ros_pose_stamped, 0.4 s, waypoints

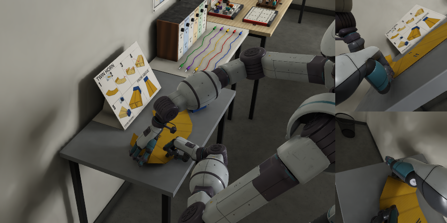R 716 163 45, -14 -18 -97, 63 74 -22, 0, tips 84 118 98, 33 101 130, 6 109 138. L 683 86 15, 61 21 -77, -78 -4 -62, 0, tips 30 -54 100, 25 -62 154, 8 -54 93. Base. Camera -118 1221 1306, 47 -65 -60, -81 -59 1
right_pose: {position: {x: 0.7158, y: 0.1631, z: 0.0452}, orientation: {x: -0.342, y: -0.933, z: 0.107, w: 0.035}}
right_gripper: {position: 0.0000}
right_thumb: {thumb_x: 0.0838, thumb_y: 0.1175, thumb_z: 0.0981}
right_index: {index_x: 0.0330, index_y: 0.1008, index_z: 0.1297}
right_middle: {middle_x: 0.0065, middle_y: 0.1088, middle_z: 0.1381}
left_pose: {position: {x: 0.6830, y: 0.0862, z: 0.0146}, orientation: {x: -0.701, y: 0.627, z: -0.167, w: 0.297}}
left_gripper: {position: 0.0000}
left_thumb: {thumb_x: 0.0298, thumb_y: -0.0544, thumb_z: 0.0998}
left_index: {index_x: 0.0254, index_y: -0.0619, index_z: 0.1543}
left_middle: {middle_x: 0.0084, middle_y: -0.0543, middle_z: 0.0930}
base: {forward: 0.0000, left: 0.0000, turn_left: 0.000}

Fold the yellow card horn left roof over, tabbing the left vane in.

right_pose: {position: {x: 0.7135, y: 0.1297, z: 0.0720}, orientation: {x: -0.347, y: -0.931, z: 0.111, w: 0.039}}
right_thumb: {thumb_x: 0.0838, thumb_y: 0.1181, thumb_z: 0.0980}
right_index: {index_x: 0.0333, index_y: 0.0999, index_z: 0.1299}
right_middle: {middle_x: 0.0065, middle_y: 0.0959, middle_z: 0.1351}
left_pose: {position: {x: 0.6854, y: 0.0896, z: 0.0067}, orientation: {x: -0.702, y: 0.627, z: -0.161, w: 0.297}}
left_thumb: {thumb_x: 0.0307, thumb_y: -0.0549, thumb_z: 0.1003}
left_index: {index_x: 0.0246, index_y: -0.0650, index_z: 0.1549}
left_middle: {middle_x: 0.0083, middle_y: -0.0540, middle_z: 0.0934}
base: {forward: 0.0000, left: -0.0002, turn_left: 0.000}
